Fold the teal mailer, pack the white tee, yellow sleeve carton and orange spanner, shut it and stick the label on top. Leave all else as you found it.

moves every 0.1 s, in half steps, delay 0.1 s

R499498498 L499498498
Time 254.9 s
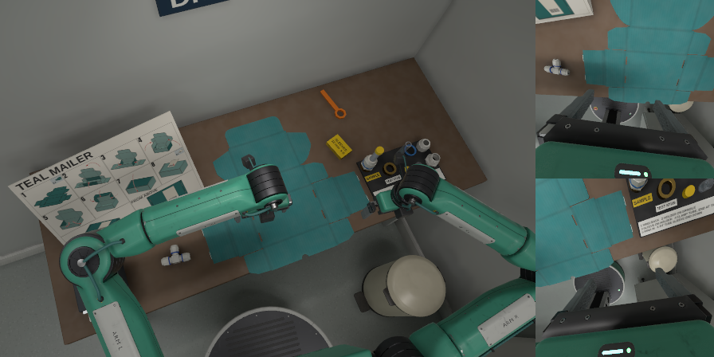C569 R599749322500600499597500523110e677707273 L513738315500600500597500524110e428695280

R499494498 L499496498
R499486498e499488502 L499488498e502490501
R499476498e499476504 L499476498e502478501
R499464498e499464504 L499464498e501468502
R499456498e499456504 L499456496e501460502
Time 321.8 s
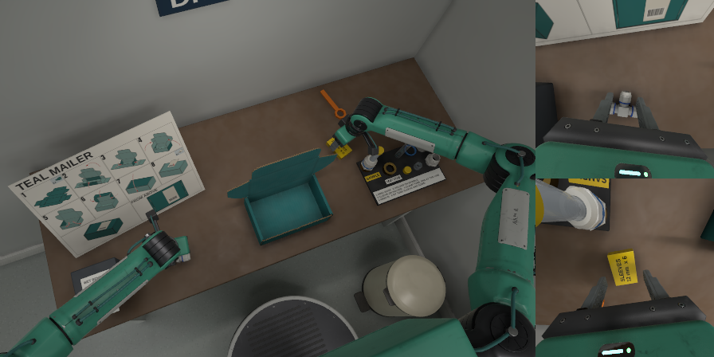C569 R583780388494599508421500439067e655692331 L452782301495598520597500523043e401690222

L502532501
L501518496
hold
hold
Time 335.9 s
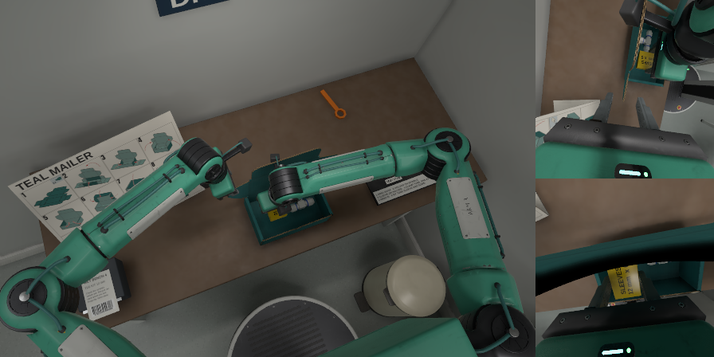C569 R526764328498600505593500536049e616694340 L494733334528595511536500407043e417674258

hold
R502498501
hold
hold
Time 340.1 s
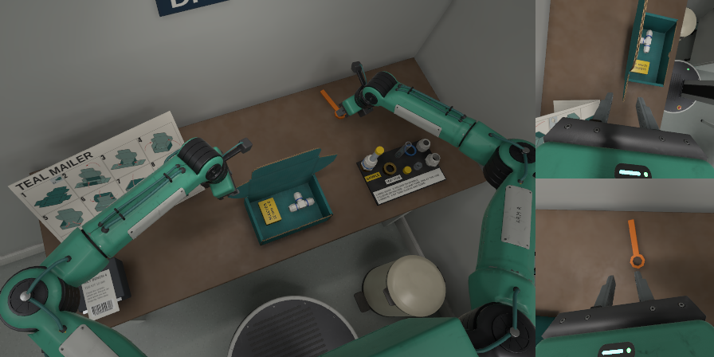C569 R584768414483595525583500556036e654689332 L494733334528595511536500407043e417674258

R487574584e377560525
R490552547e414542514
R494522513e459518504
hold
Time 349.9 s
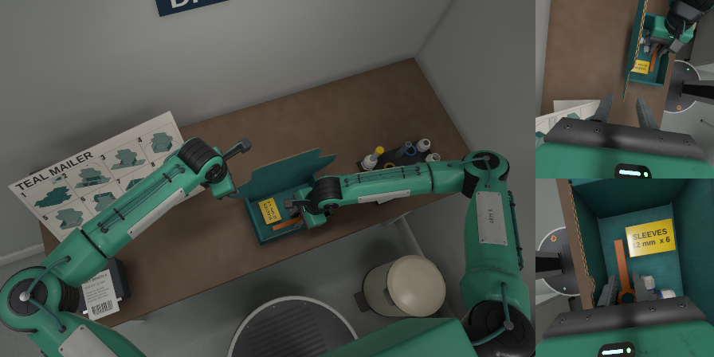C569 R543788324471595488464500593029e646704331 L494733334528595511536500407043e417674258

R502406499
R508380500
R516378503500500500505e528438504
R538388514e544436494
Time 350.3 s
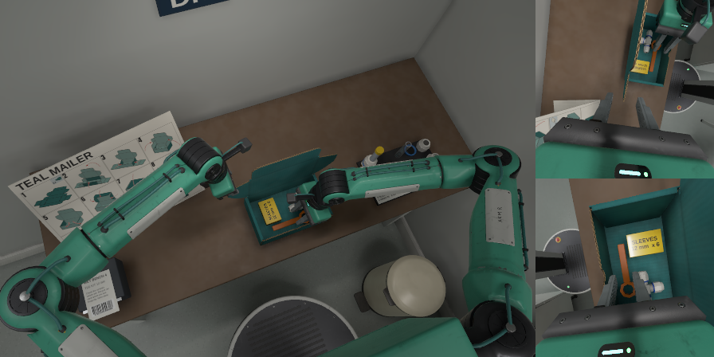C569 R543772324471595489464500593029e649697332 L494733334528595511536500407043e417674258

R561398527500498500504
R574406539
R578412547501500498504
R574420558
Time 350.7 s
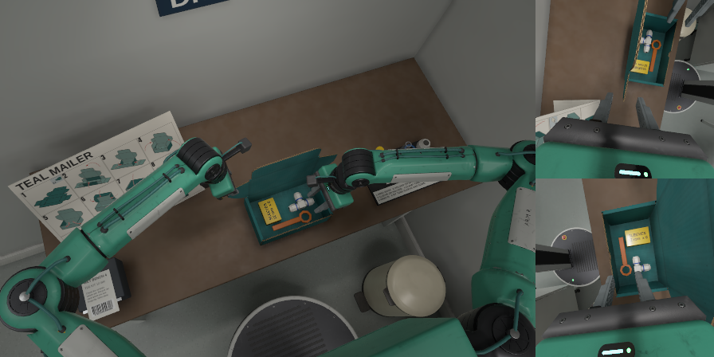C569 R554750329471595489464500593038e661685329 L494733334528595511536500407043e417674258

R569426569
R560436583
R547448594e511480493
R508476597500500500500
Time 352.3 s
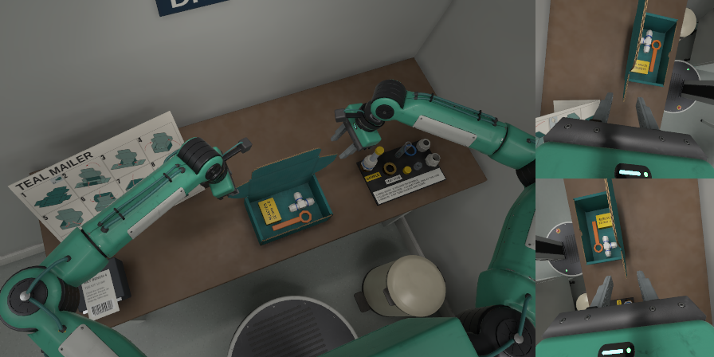C569 R567734362471595489464500593045e666677327 L494733334528595511536500407043e417674258

R490530493500500500490 L511532499500500500491
R479562487500500500477 L520564502500500500479
R477574487 L522574503e517534520
R482556490 L518556503
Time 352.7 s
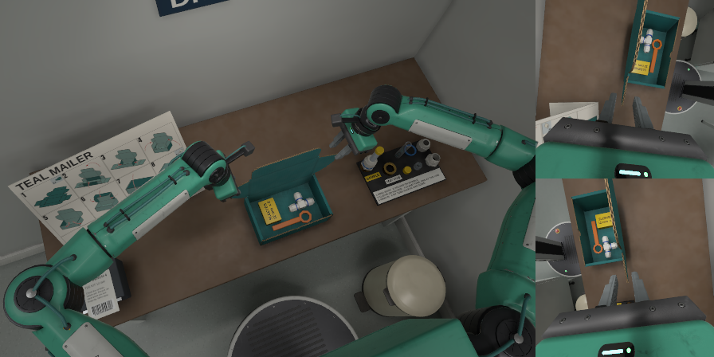C569 R565740360471595488464500593022e664680328 L496739334528595510536500407022e418677260

R490530493 L510530501
L503508497
hold
R501498498502500501478 L499498496502500499478
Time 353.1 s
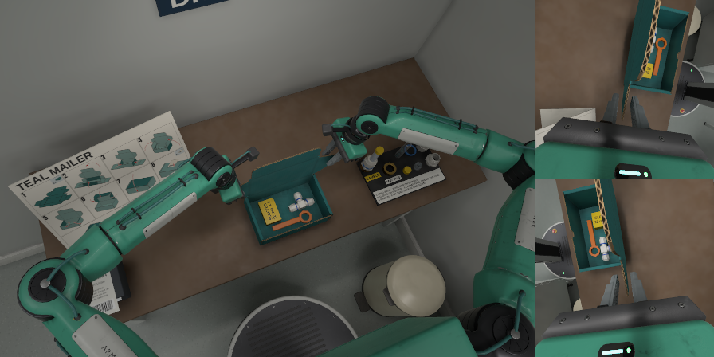C569 R562748359471595488464501593022e662684328 L499747335528595510536500407022e420680262

hold
hold
hold
R499498496500504500500 L501498498500496500500
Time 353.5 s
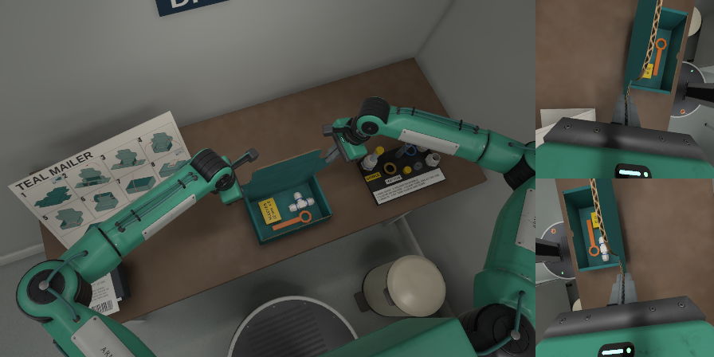C569 R562748359471595489464500593002e662684328 L499747335529595511536500407002e420680261

R500498494500516500500e502494499 L502498494500484500500
R501498490500530500500 L503498490500470500500
R502498486500538500500 L505498489500462500500
R502498486500540500500 L506498487500458500500
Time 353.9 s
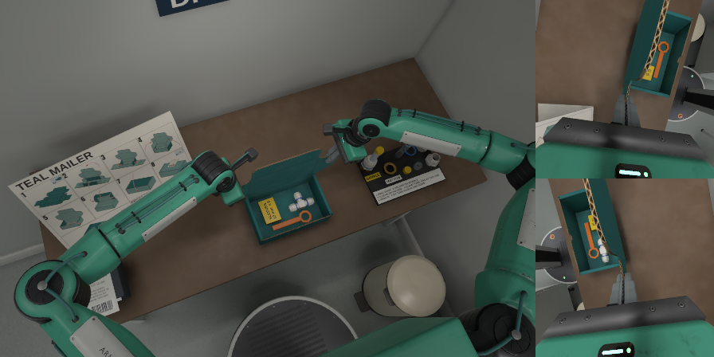C569 R563748359470595492474500597002e664683327 L499747334527595514545500411002e419680261

R500498487500540500500 L508498488500458500500
R500498487500540500500 L507498490498460499500
R500498487500542500500 L507498492498460499500
R498498487500542500500 L509498490498460499500
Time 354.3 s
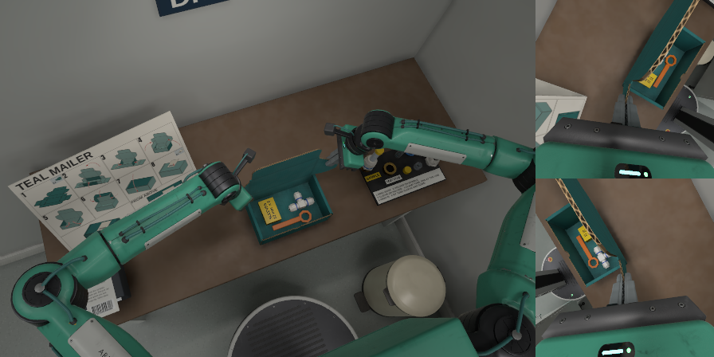C569 R563748356469595502506500600002e667683325 L501747332521595522572500430002e419679260

R498498487500540500500e498494501 L509498490499460502500e509496513
R498498487500540500500 L509498490499460502500e510492514
R495498488500540500500 L509498492500460500500e512498514
R495498488498540499500 L508500494498460499500e516498517
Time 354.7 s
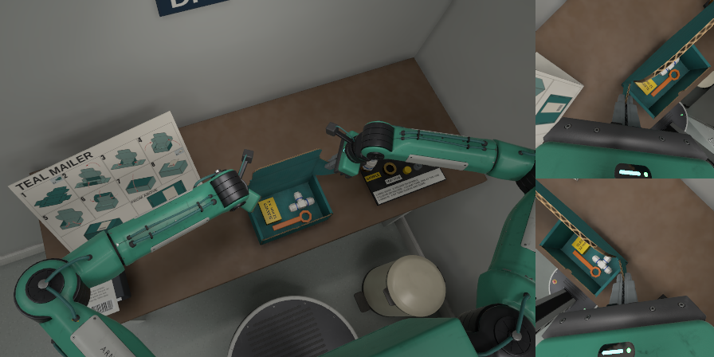C569 R563748354470595510532500595002e667682325 L502747331515595527587501450002e420678262

R495498488498540499500 L510500495498460499500e519500520
R493498488500540500500 L510498495499460502500e519504520
R493498488500540500500 L510498495500460500500e518508518
R493498489500540500500 L510498495500460500500
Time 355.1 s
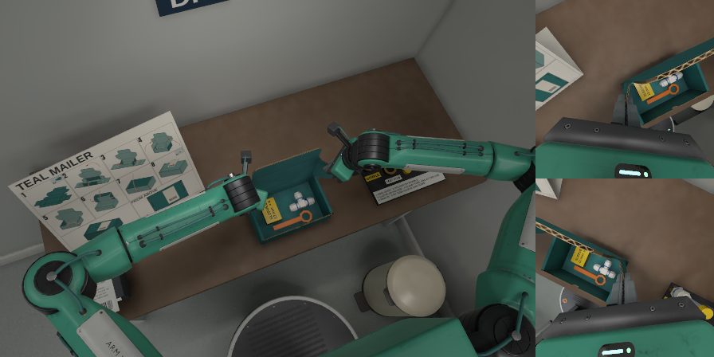C569 R562748352475595518557500582002e666682326 L504747331507595530597500477002e423678265

R493498489500540500500 L509498497498460499500
R492498491500540500500 L509498497500458500500
R492498491500540500500 L509500499500458500500
R492498493500540500500 L509500499500460500500
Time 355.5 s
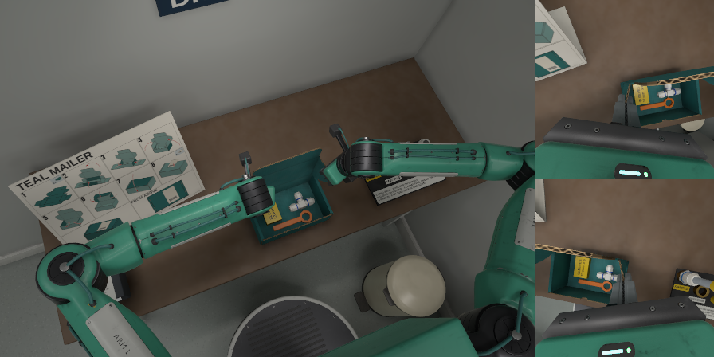C569 R560748350481595524578500563002e662684329 L507747330498595531600500506002e427680269

R490498493499542502500 L509498499500460500500e527504523
R490500493499542502500 L509498499500460500500e527500523
R495502488507536504500 L511502493508464502500
R500506481519530508500 L510506486519470506500
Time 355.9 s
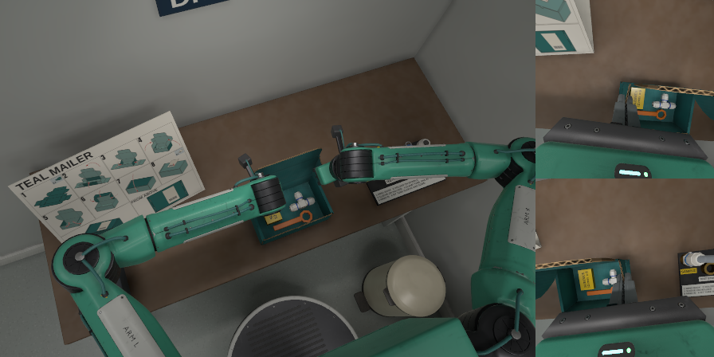C569 R558748349488595529593500538002e656685331 L509747331489595529594500534002e432680274

R506510475528518513500 L510510476528482511500
R511512472531508514500e516522488 L509514471532492512500
R513516472533502514500e517522486 L507516471534498512500
R512518474535502515500 L506518473536500513500
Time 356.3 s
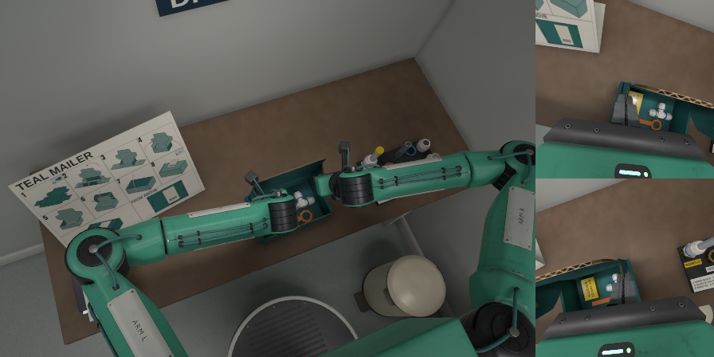C569 R558750345486587547597502525002e657689330 L511749327479588543589498546002e436683276

R511520476535502515500 L506522473536498513500
R511520478535502515500 L506522473536498513500e529530515
R511522478535502515500 L506524475536500513500e531530516
R510524480534502512500 L505526476534500512500e535536515
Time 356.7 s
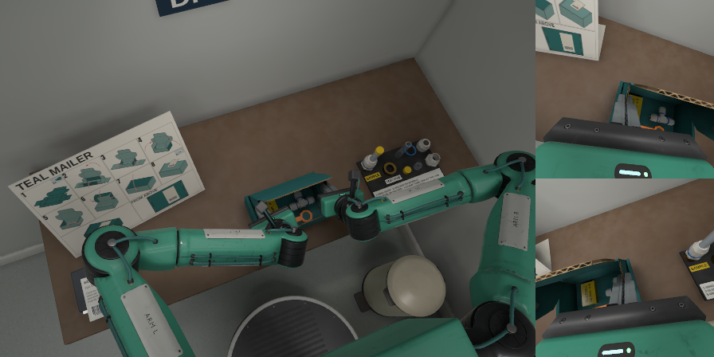C569 R560754340478571567596505526002e659697327 L513753322471571564589495546002e440687279

R508526481534502512500 L503528478536498513500e537540516
R507526483535502515500 L502530480536498513500e540542514
R509528484535502515500 L501530482536500513500e542542513
R509528486534502512500 L501532482536500513500e541548508
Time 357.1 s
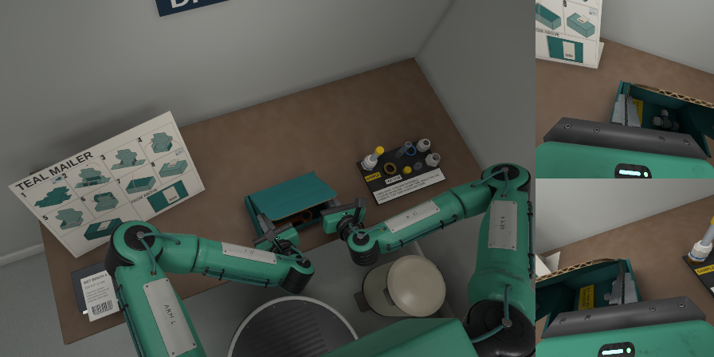C569 R561759337472549583596508528002e659708324 L515758319465550579589492544002e449695283

R507530490534502512500 L502532486536500513500e531572493
R505528491532502512500 L500530485534500512500e500610458
R502520492520502508500 L497522489521500506500e482592455
Le487544473
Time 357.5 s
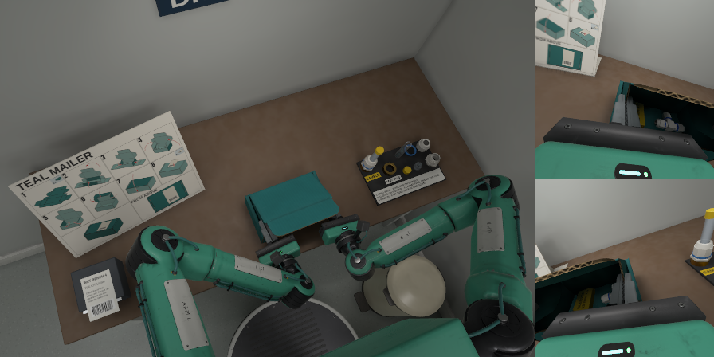C569 R563765335469525592595510530002e657717321 L516764317462526589590490542002e455709281

L497502495501500498500
hold
R504498501501500498500
R506496502499496491500 L495498496494504505500e483504488
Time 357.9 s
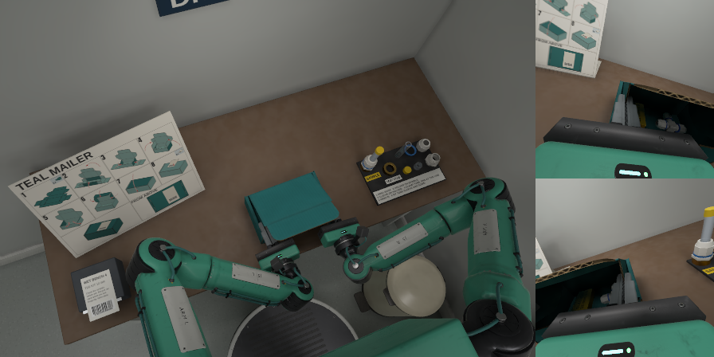C569 R562766334468521593595511530002e656719320 L516765316461521590590490542002e454715278

R506492502498494487516 L493496496489508507516e472504483
R504494501497496489500 L493496496492506506500e476504484
hold
hold
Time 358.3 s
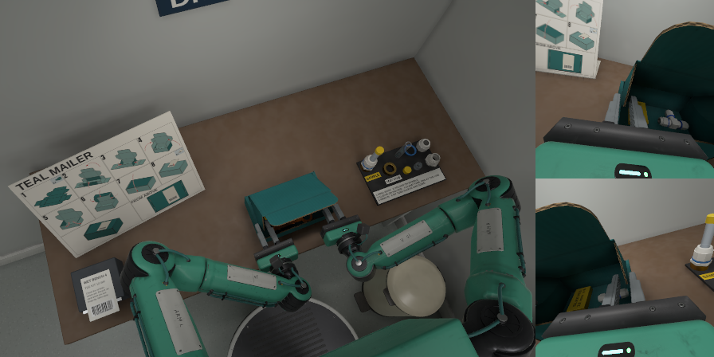C569 R563765334467524591594505533018e658716321 L515765316463524590592495539018e450715276

R504498493 L500498492
R526484470 L502486461e483532472
R551470451 L500474431498502499500e461582423
R570460471499496496500 L469462430e428582392
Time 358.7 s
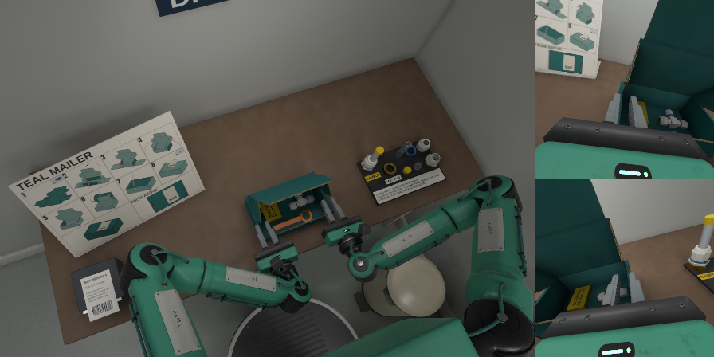C569 R565764333467525591594505533018e660716320 L515764314463525590592495539018e449718274

R574460510497490491497 L433456452501504504506e404544385
R552470537491478481500 L432452483500520513500e396488403
R523482541484466470500 L453454504495538522506e398444431
R505488537480458463500 L470454516494548525500e408408459
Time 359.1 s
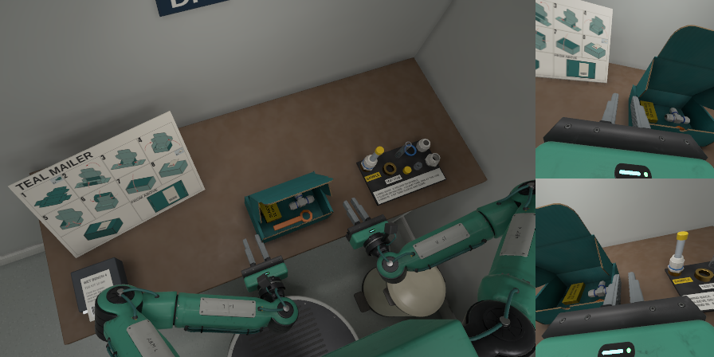C569 R579757332462530587592499540015e678701313 L506756304468525591594499533024e432727252

R502488534481456461497 L476454516494548525506e419392471
R499488531481458461500 L483454514494548525500e427384471
R497490530478458462500e523448480 L490454512494548525505e433384465
R494492532478456462500 L498452508494548525500e446386465
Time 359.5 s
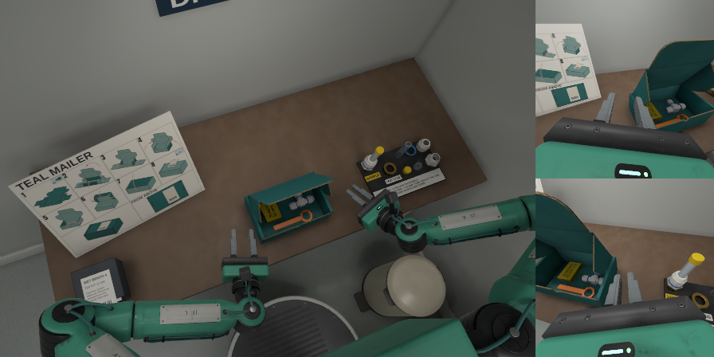C569 R580755340450554568573484566012e689683306 L501746307496526596598518499036e414707245

R493494531480456463497 L503452503492548525506e457388464
R489496530480458463500 L510452501492548525500e466396462
R489500530480458463500e443424556 L515454500492548525506e473416458
R489500530481460461500e437438556 L518454497494548525500
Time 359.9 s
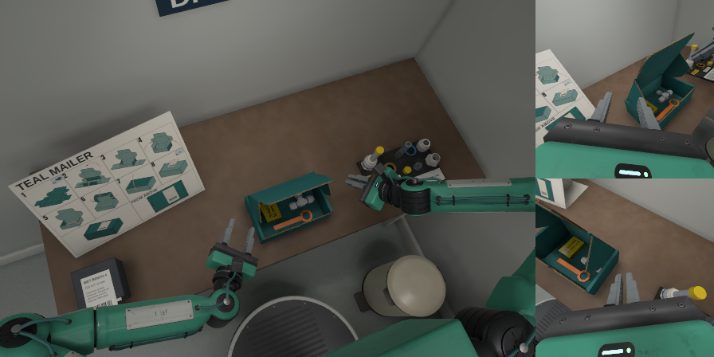C569 R578755347450575543545480587007e687671309 L502737309523532592587535466047e405684237

R487502529481458461500e437462554 L522452496494548525505
R484504526478458462500e433488555 L530452499494548525500
R484508526478458462503e429508556 L537458503492548525506
R482508526478456462503e420510557 L551472511492548525500
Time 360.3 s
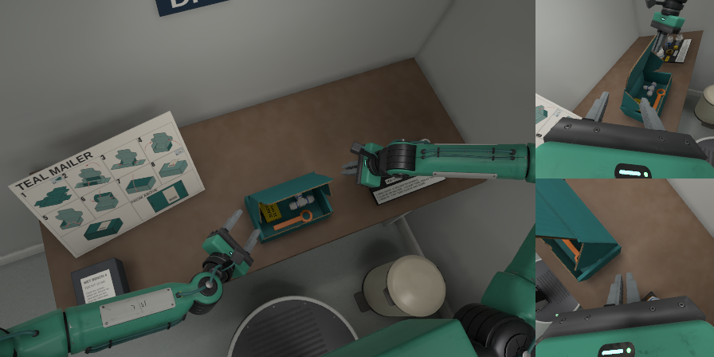C569 R576755354464591518512485598007e674662320 L506727308546543578563547438058e404663234

R479506527478456462490 L567482520492548525500
R472510525480458463500 L554492516494534519500
R461514519481462465500 L523496507
R435522507487470473500
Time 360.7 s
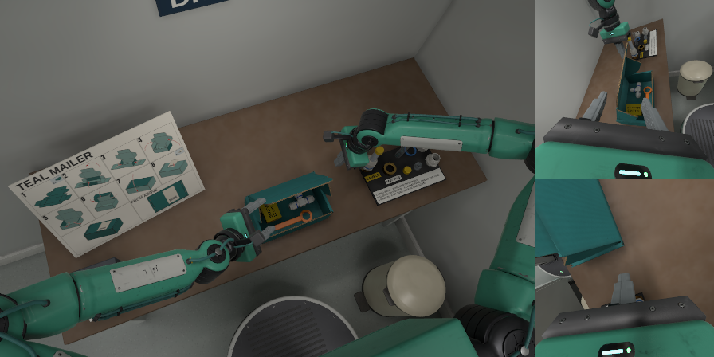C569 R571757361488599496480502598000e655663332 L517723312559555559532551420064e415641246

R407532497493482483500e373522540
R390538485497490491500e371524532
R384540475497494495500e374528522
R381536464e381534514
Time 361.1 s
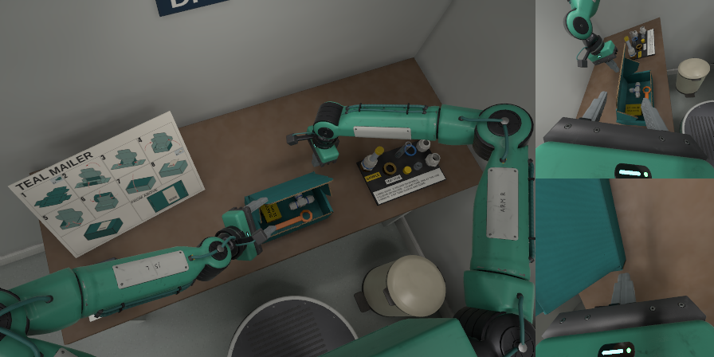C569 R554763361504599487466513593000e629666340 L517723312559556558531551420064e416640246

R382530454e389534506
R382526447e387530499
R385524446e389530493
R420516461
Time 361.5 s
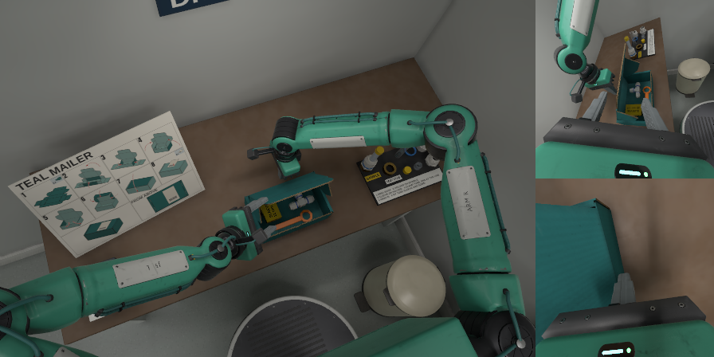C569 R529771353505599487465514592000e606672342 L517723312559556558531551420064e416640246

R468504482 L502498499
hold
R506498500
hold
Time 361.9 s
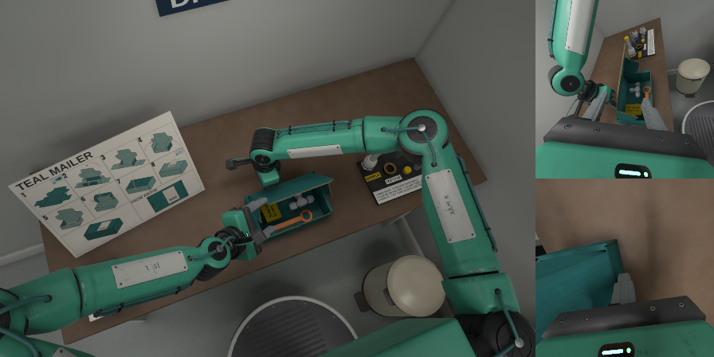C569 R519773348505599487465514593000e596674340 L517723312559555559531551420064e416640246

hold
hold
L502500499
L504500499
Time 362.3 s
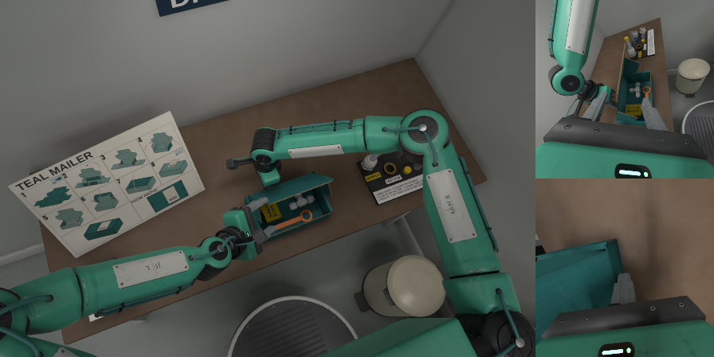C569 R519773348505599487465514593000e597674341 L517723312559555559531551420064e416640246

hold
hold
hold
R503508497500498500500 L520510531494498498480
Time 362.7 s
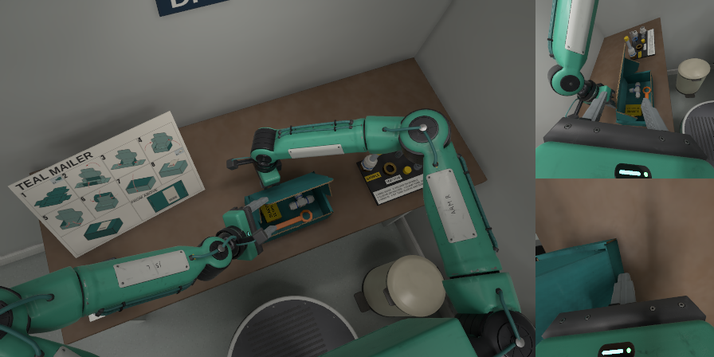C569 R519773348505599487465514593000e597674341 L518724312559556559531551420064e416640247

R506516495 L535522563489498495460
R507524496 L550534570490498497500
R507522496500498500500 L547538552496498499460
R504512493 L532526525
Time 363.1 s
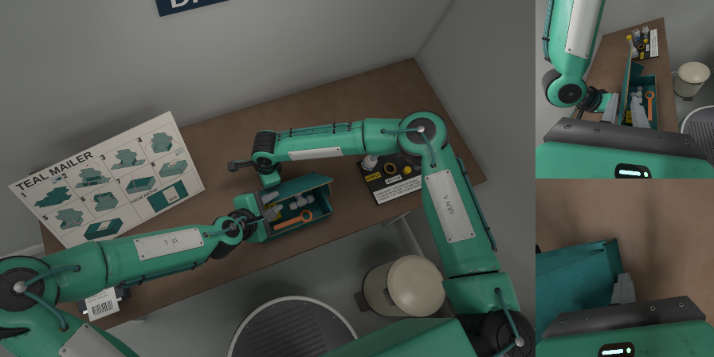C569 R519777348505599487464514592000e596676340 L525729323560558556533546418014e423643257

R502502494 L511508505
hold
L501506502502500501500
L502508499515502507500
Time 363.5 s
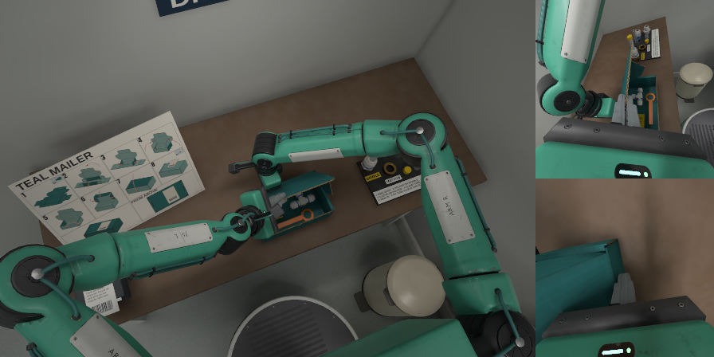C569 R520778348505599488463513592000e596677340 L527730325559557557534546418002e426646262

L504512493530502511500
R499502496 L505516491539500516500
L505518491539500516500e492566512
L504520493539502516500e500562515
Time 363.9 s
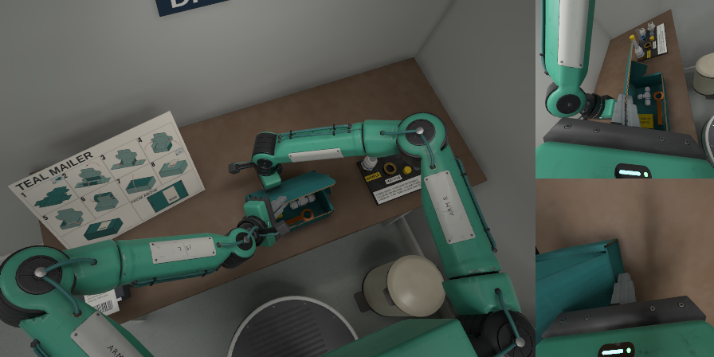C569 R520778348505599488463513592000e596677340 L528732323555549568529565429002e424653262

L504522495539502516500e504564516
R502504494 L504522495541502517500e497576510
L504522495539502516500e492594500
Re500506500 L503522497539502516500e488600490
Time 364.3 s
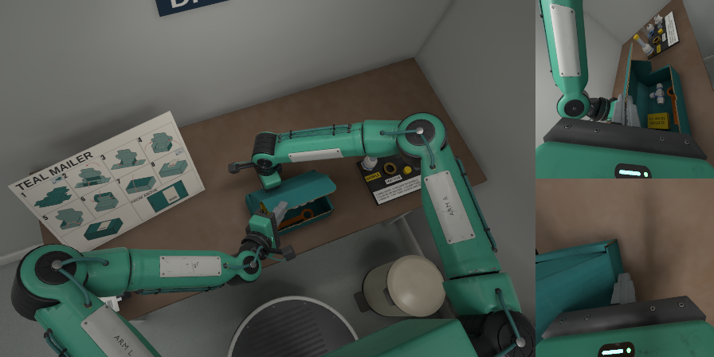C569 R520778348505599488463513592000e596677340 L529735321550534580520585451002e423665265

R500506494 L502522499537502516500e488600484
L502522499537502516500e492586485
R502506492 L502522499537502516500e499584483
R502506492 L502522501537502516500e498580479
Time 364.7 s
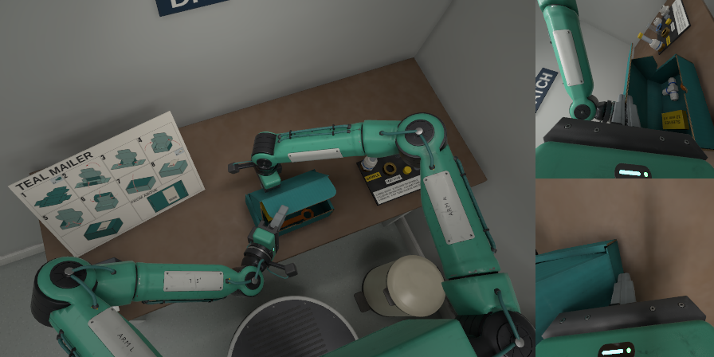C569 R520778348505599488463513592000e596678340 L529738320547516587510597477002e422685263

L502522501537502516500
R502508492 L501522502537502516500
L501520502535502515500e508552488
L501520502535500515500e506558481
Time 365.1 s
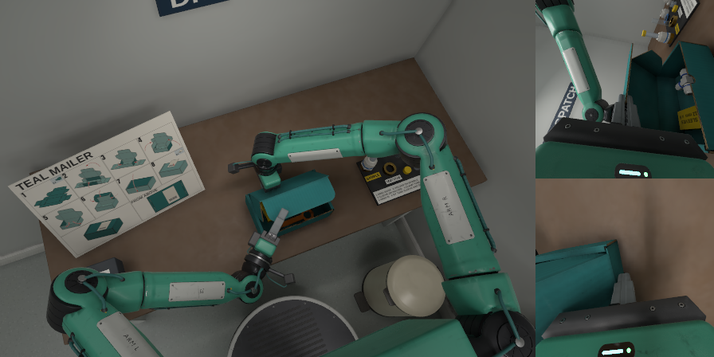C569 R520778348505599488463513592000e596678340 L529741319547496588499600506002e422699260

R502508492 L501520504535500515500
L500520506537500516500
L500518506533500514500
L501512504520500510500
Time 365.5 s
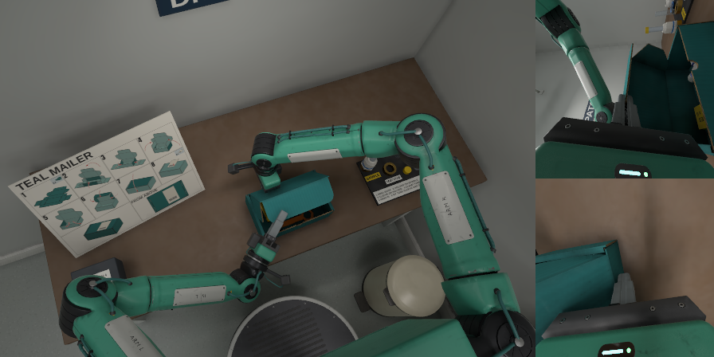C569 R520779348505599488463514592000e596678340 L529745319548477584488594533002e424709257

R504506495 L501506504505500504500
hold
hold
L500510506492500498510
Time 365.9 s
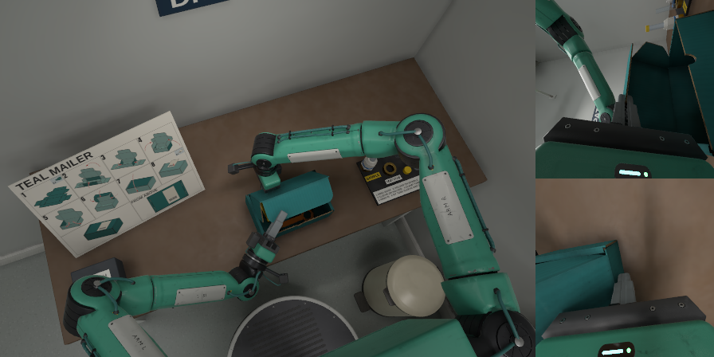C569 R520779348505599487463514592000e596678340 L529745320549473583485591539002e426711258

L498518508485500495522
L498520508476500490500e498492501
L499516504468500488510e496488501
L499516502464500487500e492488498
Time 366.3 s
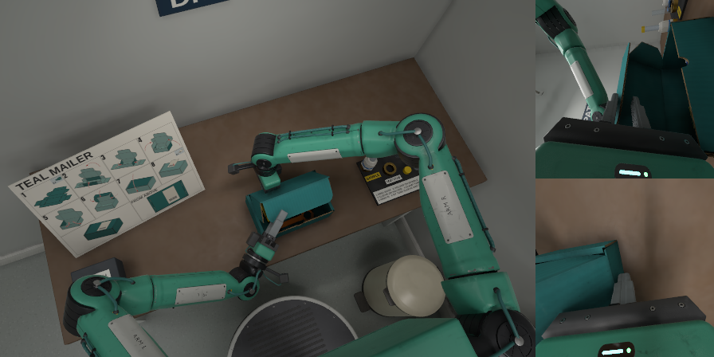C569 R520779348505599487463514592000e596678340 L529749321548480585489595528034e426711257

L500514500460500486511e489486495
L501514498459500485500e489482496
L502514494460500486509e490480499
L502514492461498484500e491480501
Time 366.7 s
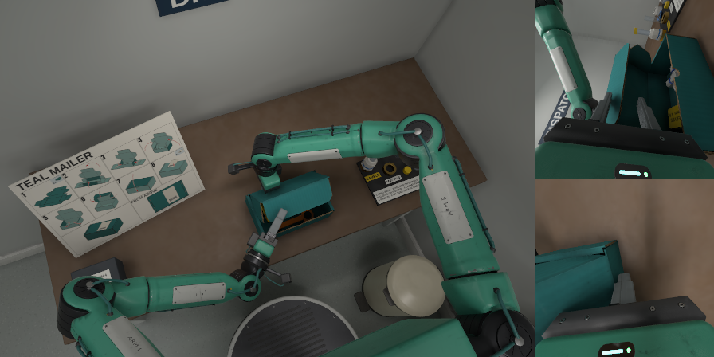C569 R520779348505599487463514592000e596678340 L529752321547499588500600502056e424709257

L503512490459498483510
L504510489459500485500
L504510487460500486513
R503504497 L505512483460500486500e493472504
